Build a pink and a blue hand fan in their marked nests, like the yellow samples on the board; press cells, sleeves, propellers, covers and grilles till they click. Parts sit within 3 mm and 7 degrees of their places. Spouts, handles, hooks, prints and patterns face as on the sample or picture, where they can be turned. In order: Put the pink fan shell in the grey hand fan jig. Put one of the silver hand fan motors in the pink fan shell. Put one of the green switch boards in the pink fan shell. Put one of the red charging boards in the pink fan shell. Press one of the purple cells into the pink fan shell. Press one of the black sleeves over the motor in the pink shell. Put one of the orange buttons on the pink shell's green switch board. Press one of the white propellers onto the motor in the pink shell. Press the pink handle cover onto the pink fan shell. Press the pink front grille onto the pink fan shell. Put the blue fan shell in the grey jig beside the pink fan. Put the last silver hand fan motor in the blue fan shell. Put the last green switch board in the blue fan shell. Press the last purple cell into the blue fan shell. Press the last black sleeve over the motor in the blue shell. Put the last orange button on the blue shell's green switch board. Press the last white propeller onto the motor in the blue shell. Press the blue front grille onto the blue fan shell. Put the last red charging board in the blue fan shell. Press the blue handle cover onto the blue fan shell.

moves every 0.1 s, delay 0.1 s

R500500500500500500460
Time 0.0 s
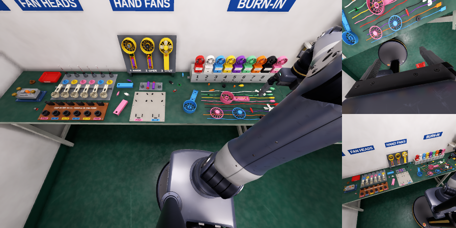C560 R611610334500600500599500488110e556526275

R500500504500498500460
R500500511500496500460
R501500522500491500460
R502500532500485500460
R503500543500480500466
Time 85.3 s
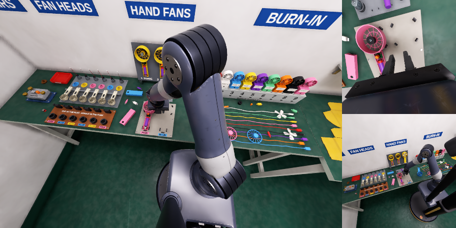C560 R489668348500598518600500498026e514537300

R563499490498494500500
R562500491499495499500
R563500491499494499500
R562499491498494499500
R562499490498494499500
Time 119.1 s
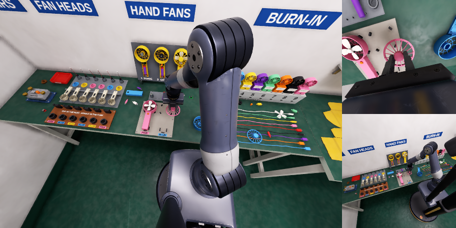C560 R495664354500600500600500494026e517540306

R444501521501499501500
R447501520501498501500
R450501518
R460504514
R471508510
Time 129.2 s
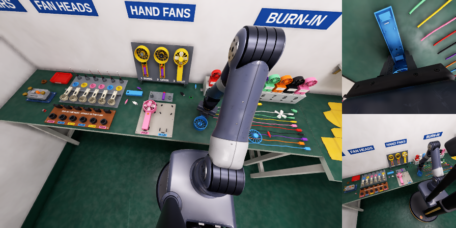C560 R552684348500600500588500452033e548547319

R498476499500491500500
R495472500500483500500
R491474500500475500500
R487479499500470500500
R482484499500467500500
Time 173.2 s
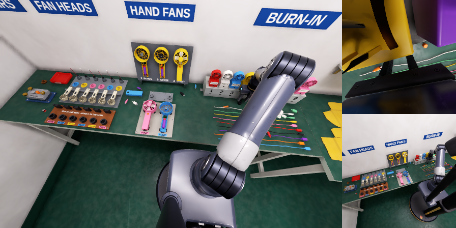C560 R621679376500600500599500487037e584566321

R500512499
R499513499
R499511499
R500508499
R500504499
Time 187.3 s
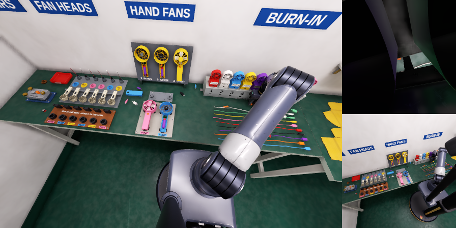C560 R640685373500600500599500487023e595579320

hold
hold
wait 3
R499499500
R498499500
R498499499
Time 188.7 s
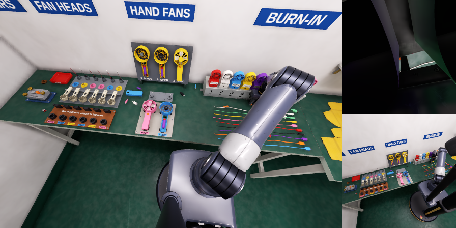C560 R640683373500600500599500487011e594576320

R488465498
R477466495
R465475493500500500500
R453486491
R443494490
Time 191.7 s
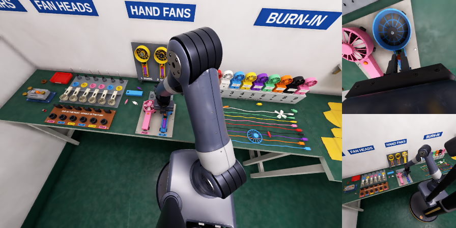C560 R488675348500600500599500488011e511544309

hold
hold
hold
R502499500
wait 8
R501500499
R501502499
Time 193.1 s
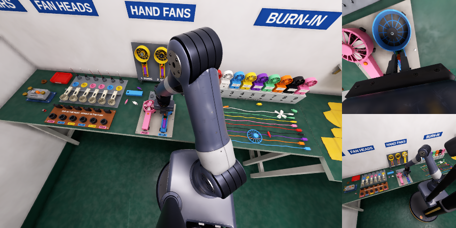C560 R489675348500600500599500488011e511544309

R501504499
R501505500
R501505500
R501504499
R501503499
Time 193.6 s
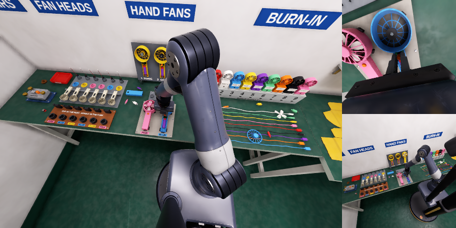C560 R489678348500600500599500488011e510546311

R501504499
R501504500
R501504500
R501503499
hold
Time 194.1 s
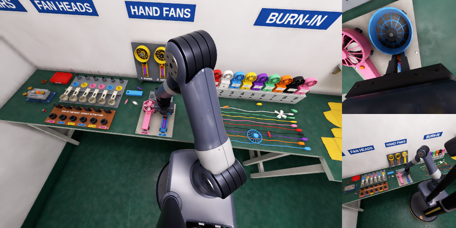C560 R489680348500600500599500488011e509547312

R501501499
hold
hold
R501499500
hold
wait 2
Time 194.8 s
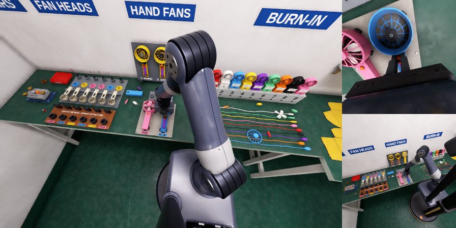C560 R489680348500600500599500488011e509547312

R501500499500500500507
hold
hold
hold
hold
R501494499
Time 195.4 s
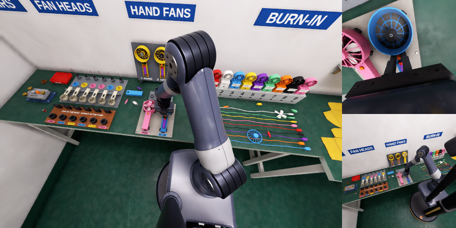C560 R489680348500600500599500488018e509548312

R501487499
R506480499
R513474500501499500508
R527476500
R542483500501499500500
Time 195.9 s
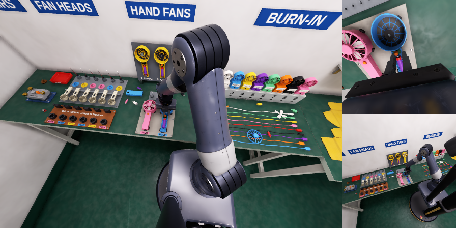C560 R495670348500600501599500489026e516540306

R552492501502499500500
R558497502502499500500
R562499502502498500500
R563499502502498499500
R562500502502499499500
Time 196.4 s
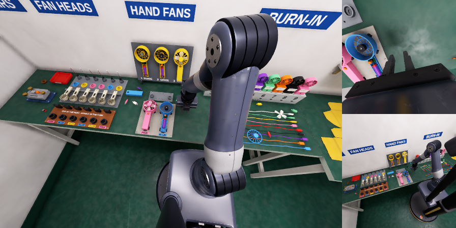C560 R526668349500600504600501492026e533536305

R562500502502499499500
R563499502502498499500
R561499502502498499500
R562500502502499499500
R562500502502499499500
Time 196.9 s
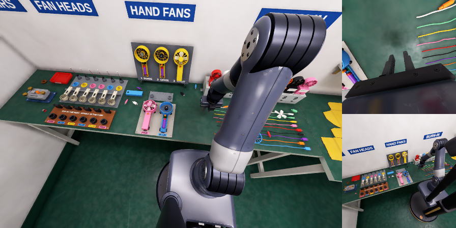C560 R560668350500600508600500494026e551536304

R562500503502499499500
R563500503502498499500
R563500502502498500500
R561500502502499500500
R562500503502499499500
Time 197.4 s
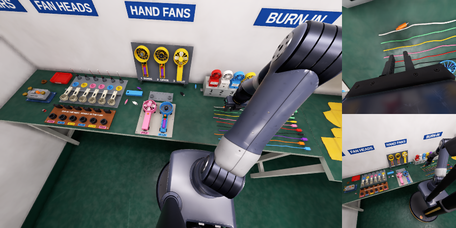C560 R593667351499599512600501497026e568540303

R563500502502499499500
R562500502502499499500
R561500502502498499500
R562500502
R561500502502499500500
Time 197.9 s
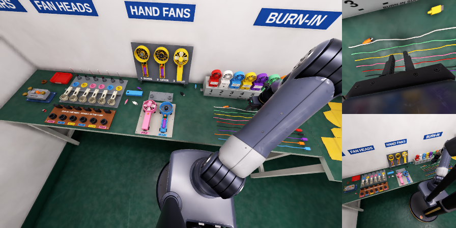C560 R628668352500599515600500500026e586549302

R560500502502499500500
R560500502502499499500
R562499502502498499500
R561499502502498499500
R559501502502499499500
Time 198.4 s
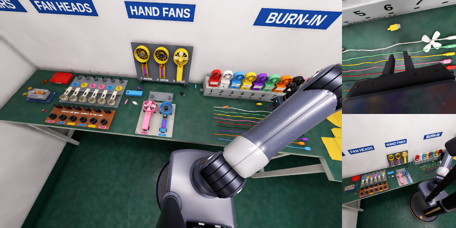C560 R661668354499598518600500503026e603566301

R557503502502499499500
R547509502502499499500
R534517502
R520519501
R508517501501500500500
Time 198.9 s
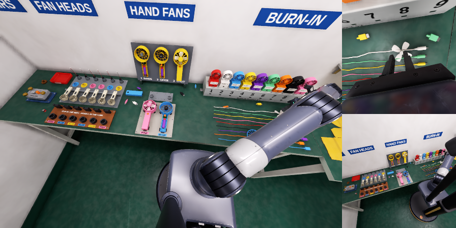C560 R683675354499598520600500505026e615590302

R502511500
hold
hold
hold
hold
R498499500
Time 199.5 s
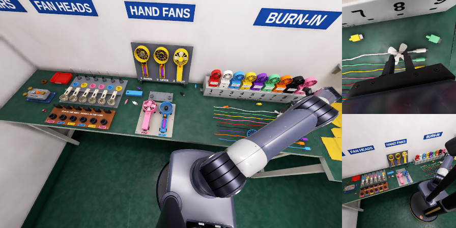C560 R684678354499598521600500505026e616593302

R497498500
hold
hold
hold
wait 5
R499506499
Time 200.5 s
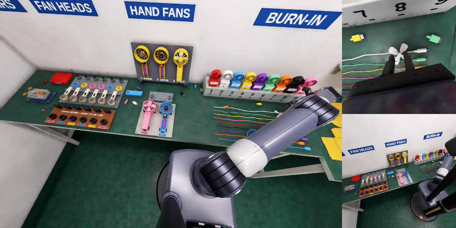C560 R684677355499598521600500505026e616592302

R499513499
R499514499
R499511499
R499506499
hold
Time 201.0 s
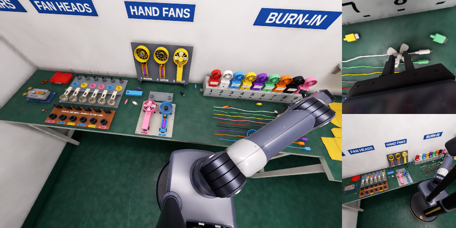C560 R684684354499598521600500505026e616595302

R499499500
R499499500500500499483
hold
hold
hold
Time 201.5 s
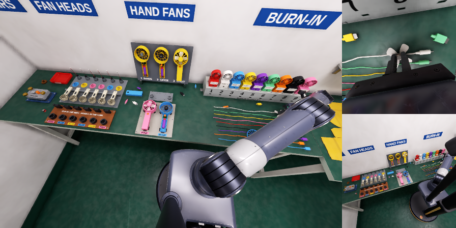C560 R684684354500598521600499505014e616595302

hold
hold
R499491499
R499481499
R495471500500499500500
R488465500500498500500
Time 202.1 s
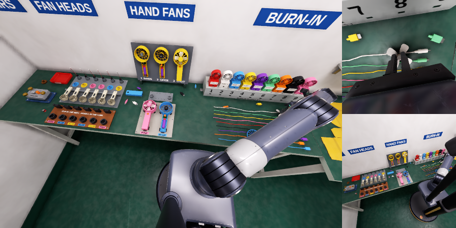C560 R683677354500598521600499505014e615590302

R476467501500497500500
R464474501500496501500
R451485501500495501500
R442493501500495500500
R438498502500495500500
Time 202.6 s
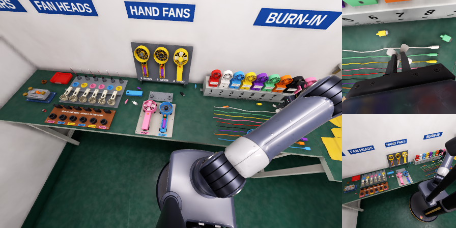C560 R662666355498598521599499513014e603566301

R437500502500494501500
R437500502500494501500
R437499501500494500500
R437499501500494500500
R436499502500494501500
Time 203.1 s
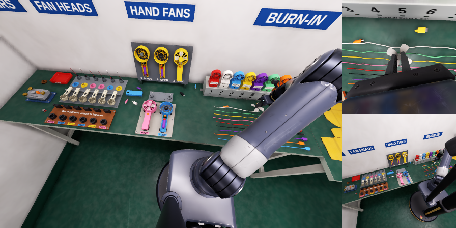C560 R628666357496598521597499524014e586550302

R438499502500495501500
R439499502500495500500
R439500502500494500500
R438500502500494501500
R437499502500494501500
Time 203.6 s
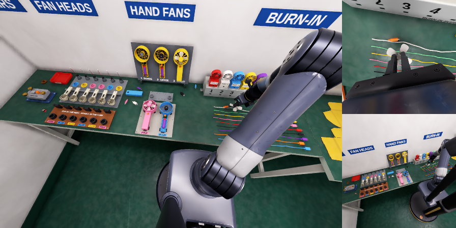C560 R594666358494598520594499534014e570541304

R437499502500494501500
R437499502500495501500
R438499502500495500500
R438499502500494500500
R439500502500494501500
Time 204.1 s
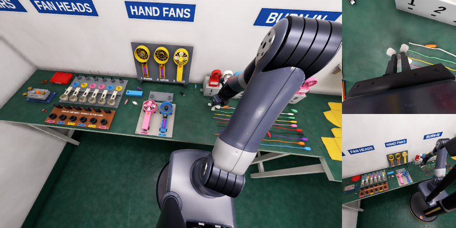C560 R559666360492598519590499543014e553537305

R440500502500494501500
R439499502500494501500
R438499502500494501500
R437500502500494501500
R438500503500495501500
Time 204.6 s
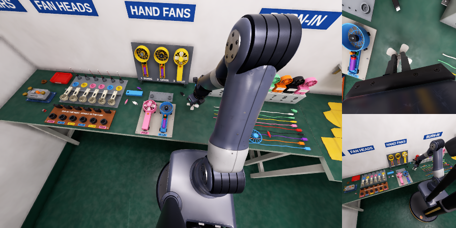C560 R526666361489598518585499553014e536537306

R438500503500495500500
R442500503500494500500
R445501502500495501500
R454505502500496501500
R466509501500497501500
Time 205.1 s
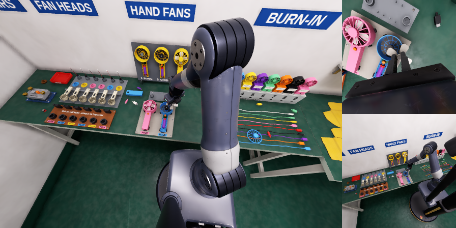C560 R495667363488598517580499560014e520540308

R481512501500498501500
R494512500
R500508500
hold
hold
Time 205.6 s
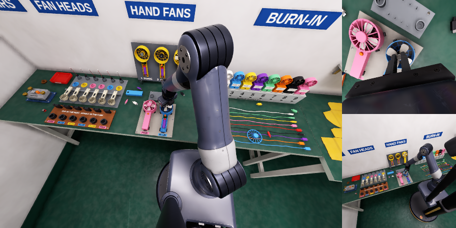C560 R490672363487598517579500562014e516544311

R501499499
hold
hold
R502499499
hold
R502500499
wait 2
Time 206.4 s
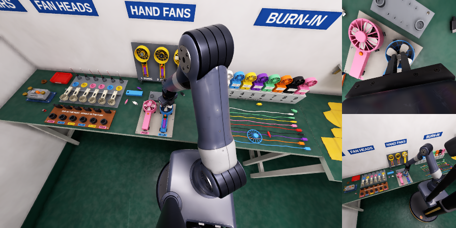C560 R490672363487598517579500562014e517544311

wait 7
R500502500
R500504500
R501504500
R501504499
R501504499
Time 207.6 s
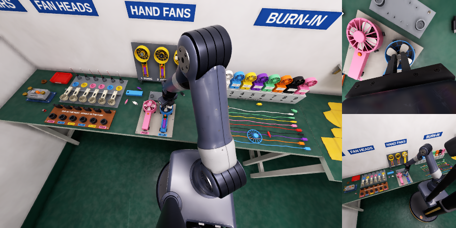C560 R490674363487598517579500562014e516545312

R501505499
R501505499
R501505499
hold
hold
R501507499500500500492
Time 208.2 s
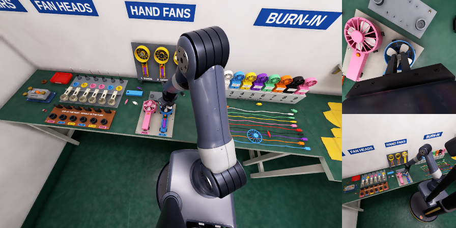C560 R490675363487598517579500562014e516546313

R501510499
R501512499
R501514499
hold
hold
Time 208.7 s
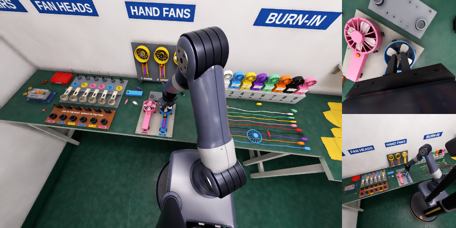C560 R490675364486597518579500562013e515546314

R501510498
R501506498
R501503498
R501500499498499499510
R501499499499499499508
R501499499500500500500
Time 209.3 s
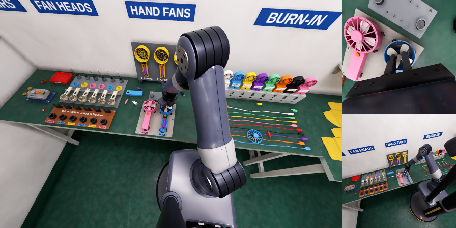C560 R490675363487598517578500562021e516546313

hold
R501498499
R502492499
R505485498500501500500
R515484495499503500500
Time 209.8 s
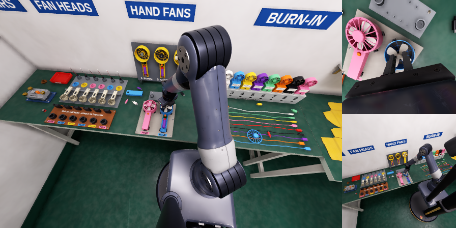C560 R492671362487598517579500561021e517544311

R526485491499504499518
R539490486499506499500
R549495482498508499500
R555498480498509499500
R559499479498510498500
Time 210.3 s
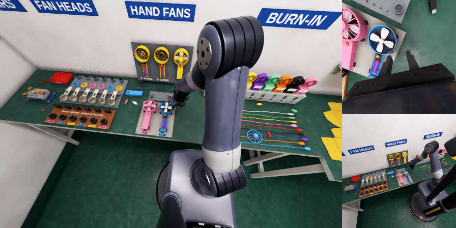C560 R513667355490598515586500551039e529537305

R558499480498509498500
R558500479498509498500
R558500479497510499500
R559500479497510499500
R558500480498509498500
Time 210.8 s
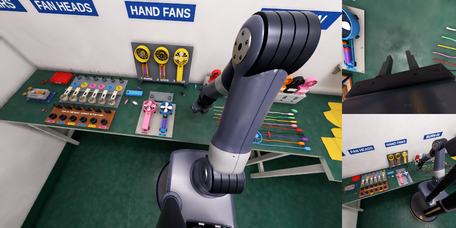C560 R544667344495599512594501535039e544533300

R558500480498509498500
R559500479497510499500
R559500479497510499500
R559500480497509498500
R558500480497509498500
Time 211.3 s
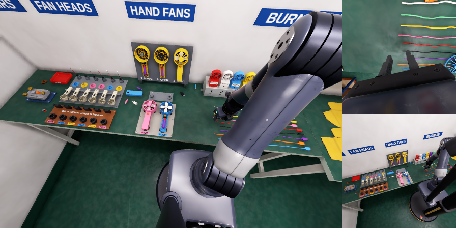C560 R575667333498600508598501518039e560533295

R559500480497510499500
R559500480497509499500
R560500480497509499500
R558501480498509499500
R557502481498509499500
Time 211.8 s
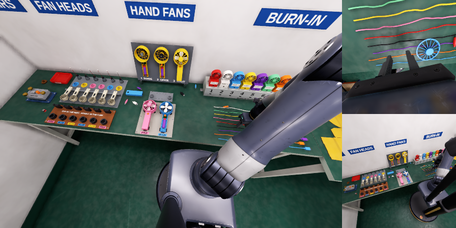C560 R607667321499600504600501500039e576536290

R552504482497509499500
R543509485497507499500
R530515490498506500500
R516517495
R506515498499502499500
